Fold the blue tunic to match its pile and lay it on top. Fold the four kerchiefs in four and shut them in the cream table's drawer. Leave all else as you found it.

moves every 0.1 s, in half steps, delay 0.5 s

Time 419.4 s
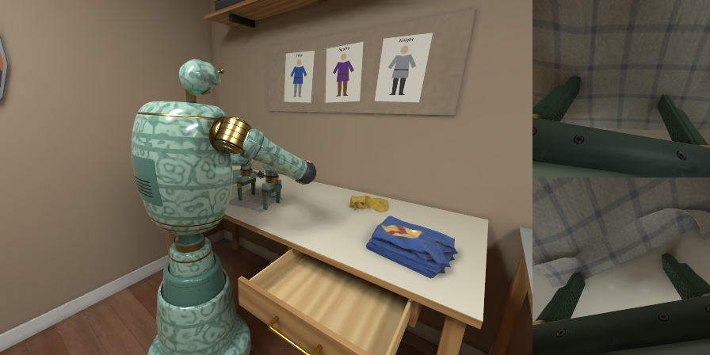C517 R504632553500600500560500580100e534570487 L470633585500600501439500421100e399583598

hold
R502506498
hold
R506506497
R511506493
R515508492
R518508490
R522506487
R524508485 L498508500
R524508487
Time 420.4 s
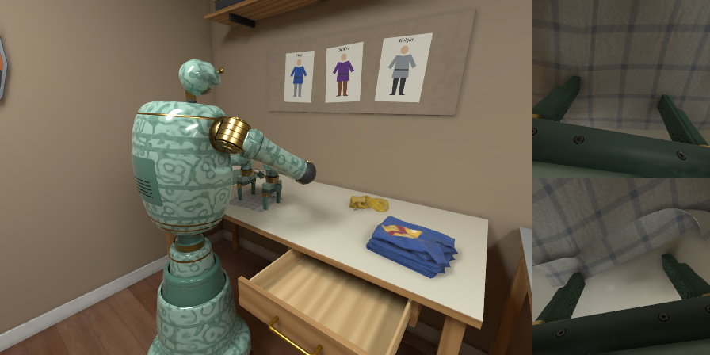C517 R505633552499600500560501580100e534570487 L470633585500600501439501421100e399584598

R522508487 L498506500
R522506489
R518508490
R513508492
hold
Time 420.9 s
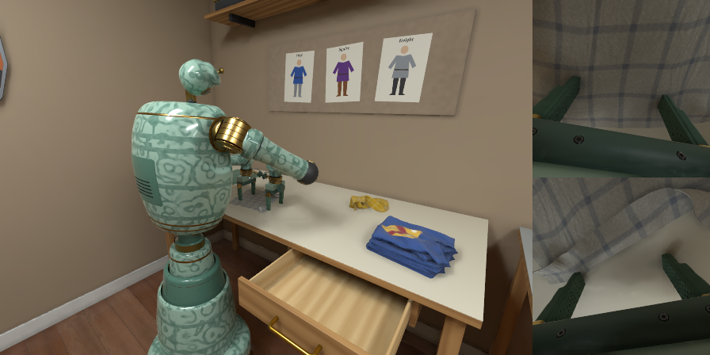C517 R509633550499600500560501580100e536569484 L470633585500600501439501421100e399584598

hold
hold
L498508500
hold
hold
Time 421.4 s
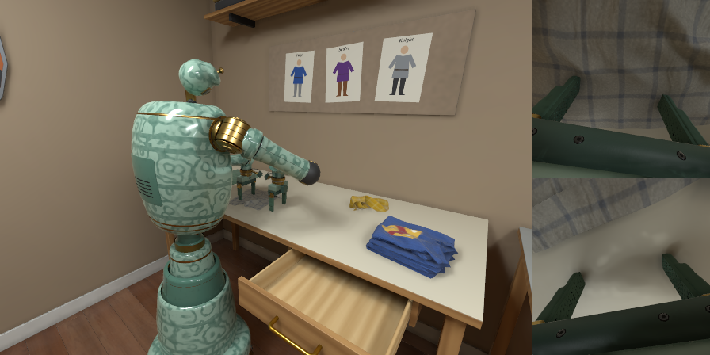C517 R512633549500600501560500580100e537569481 L470633585500600500439501421100e399584598

R505494497498500500495
R505480497498500500484
R498458502498500500500
R495444505498498500487
R490444511498496500500
R485448518498492500486
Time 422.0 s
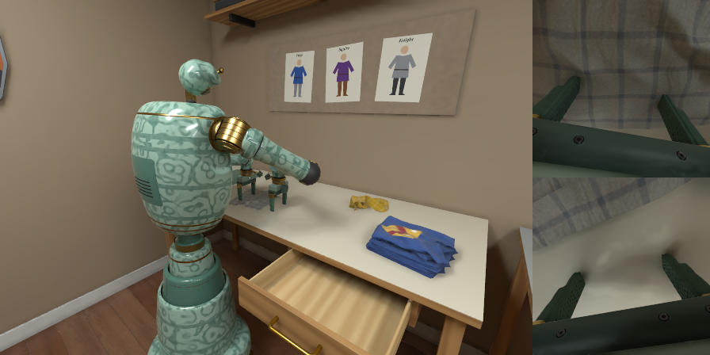C517 R513632548500600500560500580094e537568480 L470633585500600501439501421100e399584598

R478452527500490500500
R475454531500490500494
R480464525500492500500
R485476518
R493486509500498500500
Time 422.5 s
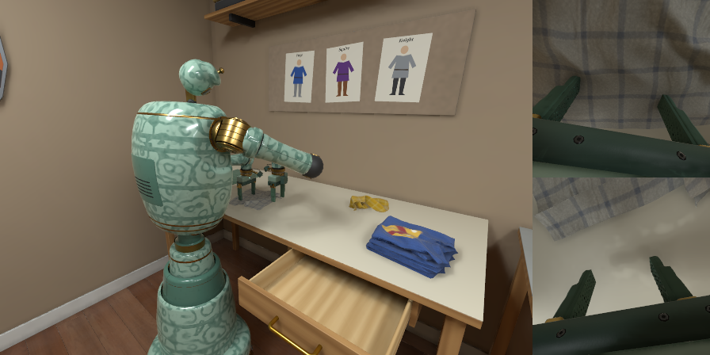C517 R511619550500600499557501582056e540561485 L470633585500600501439501421100e399583598

hold
hold
hold
hold
R500500502
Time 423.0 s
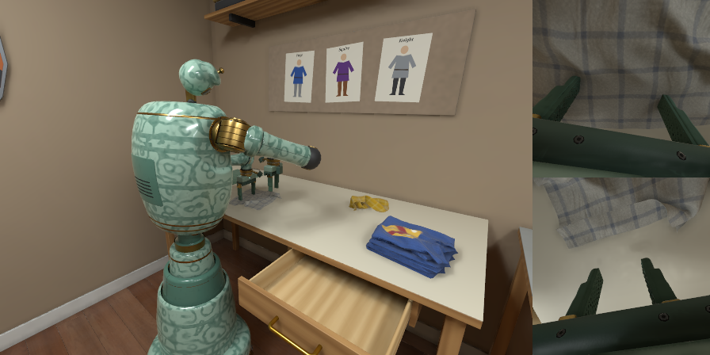C517 R506610556501600499552500585050e539556492 L470633585500600501439501421100e399583598

R500502502
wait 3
R496504512500494500494
R495510523500488500482
R491516537500480500500
R487518547500476500488
R485520550500474500500
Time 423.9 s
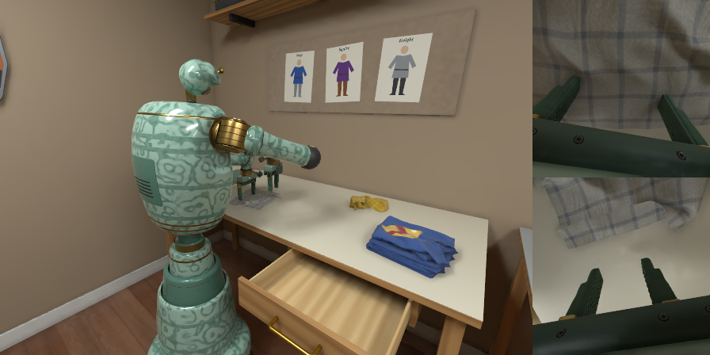C517 R506611556500600499552500585050e539556492 L470633585500600501439501421100e399583598

R485522552502472500489
R485522552502472500500
R487522551502474500491
R488524545502476500500
R488530539502480500500
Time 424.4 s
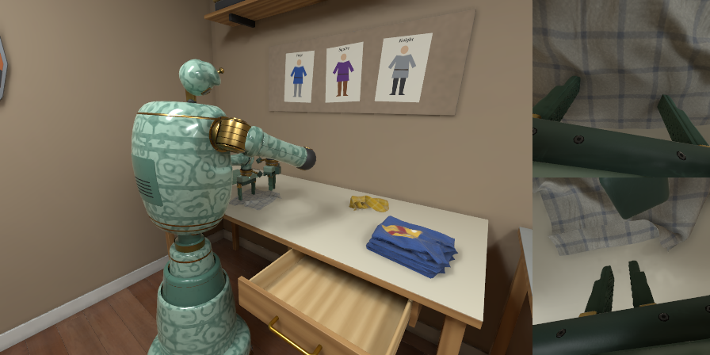C517 R504614564500600499540501592020e534559499 L470633585500600501439501421100e399583598

R492540527502488500500
R496548514
R499544506
R499532504
R500516502
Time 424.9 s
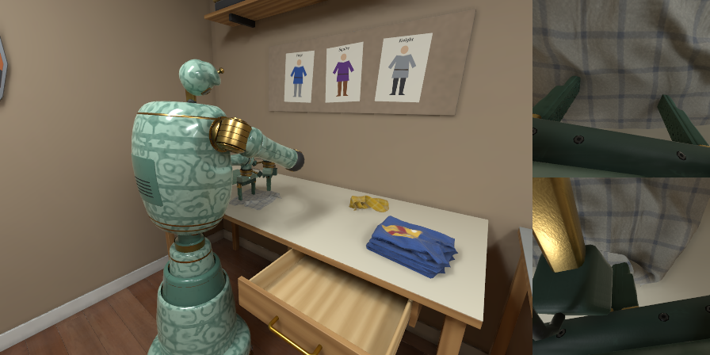C517 R500621578500600499514501599000e523564511 L470633585500600501439501421100e399583598

hold
hold
R505500493
R510502483
R514502476
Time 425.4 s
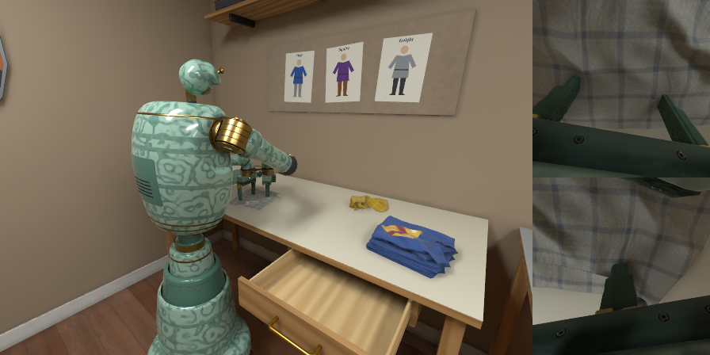C517 R499631581500600500511500599000e518569512 L470633585500600501439501421100e399583598

R516500470
R519500468
R515500468
R505500466
R495500465
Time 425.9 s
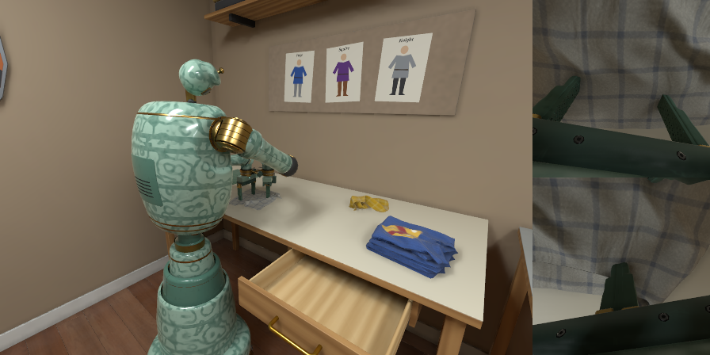C517 R501632579500600500511500599000e521569509 L470633585500600501439501421100e399583598

R489502464
R487502464498502500500
R487500466
R485500466
R483500465
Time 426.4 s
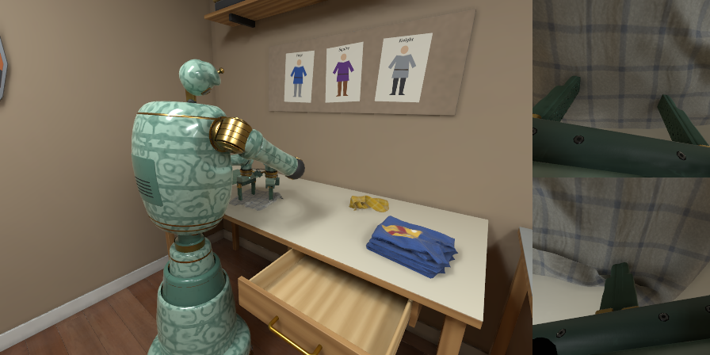C517 R504632571500600500511500599000e526570502 L470633585500600501439501421100e399583598

R482500467
R484500468e503508478
R482500467
R483500465
R482500467
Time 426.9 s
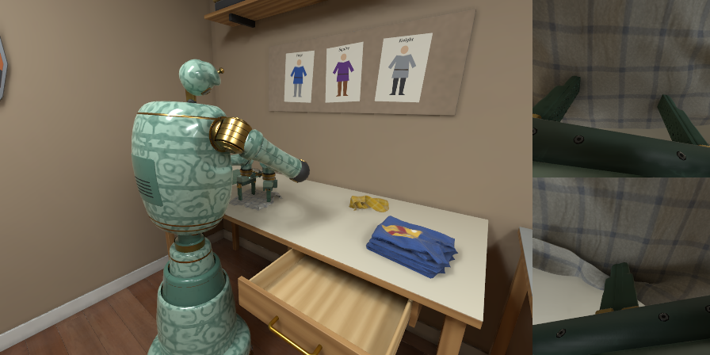C517 R500632560500600500512500599000e530571494 L470633585500600501439501421100e399583598

R484500468
R485500466
R485500466
R487500466
R495500467
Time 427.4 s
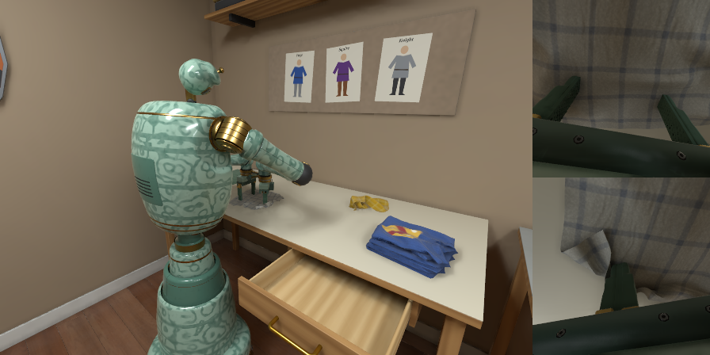C517 R495632551500600500512500599000e532572489 L470633585500600501439501421100e399583598

R504500468
R514500472
R522500473
R519500476
R514500484
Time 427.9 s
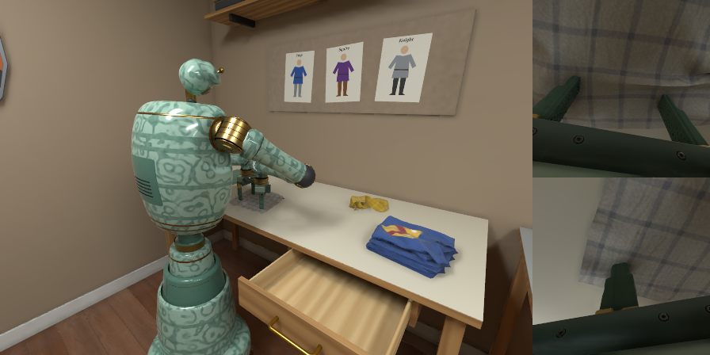C517 R491632542500600500512500599000e533573484 L470633585500600501439501421100e399583598

R507500493
hold
hold
R505486509500496500510
R512470518500492500500
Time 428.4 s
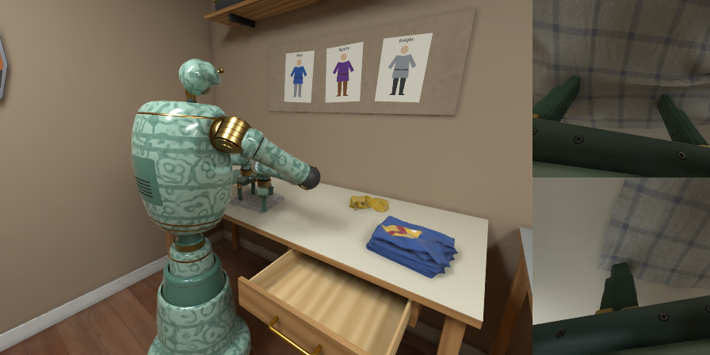C517 R495632534500600500512500599000e536571475 L470633585500600501439501421100e399583598

R518456529500488500500
R524448542500484500505
R527456554500480500500
R525470564500474500504
R524480570500472500500
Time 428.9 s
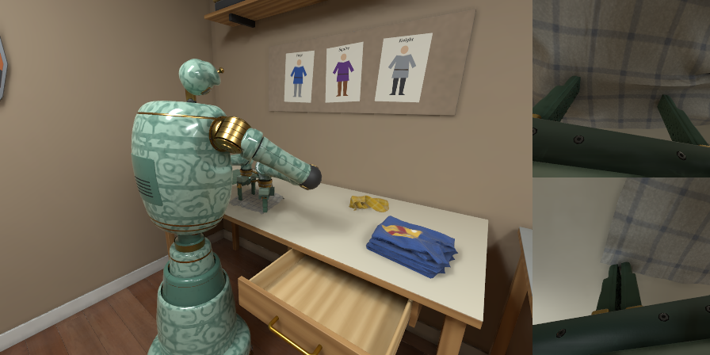C517 R496631534500600500510500599010e537570475 L470633585500600501439501421100e399583598

R526482574500472500505e483498550
R526484572500472500500
R526486574502470500505
R526486574502470498500
R526486574502472498505
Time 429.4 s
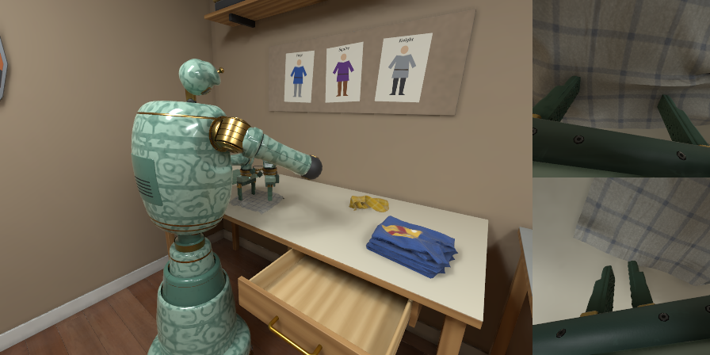C517 R502620547500600500493500600019e538564484 L470633585500600501439501421100e399583598

R526486576502472500500
R526486572502472500500
R520488557502476498500
R514492542500484498500
R509496523500492498500
